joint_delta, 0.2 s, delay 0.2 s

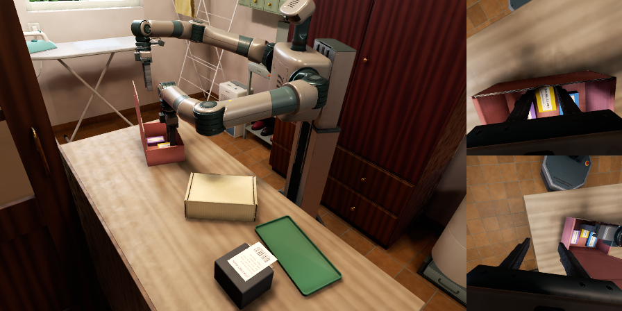R joints 101 34 -90 76 105 -93 34, 701 -210 202, -3 17 -99, -15 97 17, 75. L joints 86 19 -93 93 85 -86 83, 614 35 18, 0 1 -100, -15 99 1, 56. Torso joints 664. Base. Camera 634 1255 767, -21 -81 -55, -98 21 6

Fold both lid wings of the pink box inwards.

R500501500503499501499500 L545504532508545456498500 B500500500
